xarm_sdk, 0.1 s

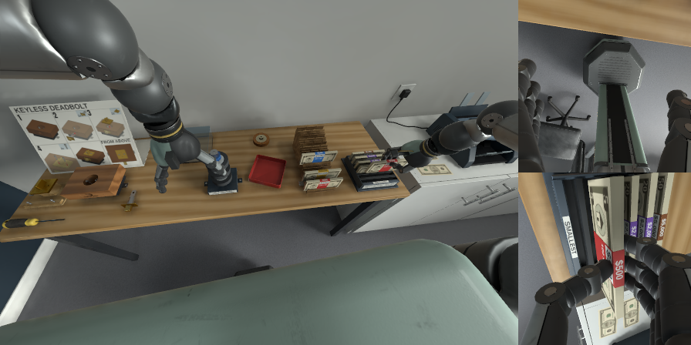R 443 -606 141, 33 -5 -94, 94 -6 33, 5, tips 0 0 141, 23 23 149, 0 23 149, -23 23 150. L 396 107 313, 0 0 -100, 0 -100 0, 126, tips 0 76 145, 23 -74 147, 0 -74 147, -23 -74 147. Base. Camera 125 -15 678, 57 -10 -82, -18 -98 0
right.set_servo_cartesian([442.6, -606.3, 141.4, 160.5, 1.5, 86.0])
right.set_gripper_position(36)
right.move_thumb(0.0, -0.1, 140.7)
right.move_index(23.0, 22.7, 149.3)
right.move_middle(0.0, 22.9, 148.8)
right.move_ring(-23.0, 22.8, 149.8)
left.set_servo_cartesian([396.1, 106.9, 312.7, -179.9, 0.1, 0.0])
left.set_gripper_position(850)
left.move_thumb(0.0, 75.8, 144.9)
left.move_index(23.0, -74.1, 146.5)
left.move_middle(0.0, -74.1, 146.5)
left.move_ring(-23.0, -74.1, 146.5)
base.move(0.0, 0.0, 0.0)

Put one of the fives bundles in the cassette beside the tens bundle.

right.set_servo_cartesian([444.1, -605.2, 133.7, 157.5, 1.6, 85.9])
right.set_gripper_position(0)
right.move_thumb(0.0, 6.1, 137.6)
right.move_index(23.0, 18.3, 148.4)
right.move_middle(0.0, 17.1, 147.4)
right.move_ring(-23.0, 18.7, 148.6)
left.set_servo_cartesian([396.4, 106.9, 312.6, -179.8, 0.1, 0.0])
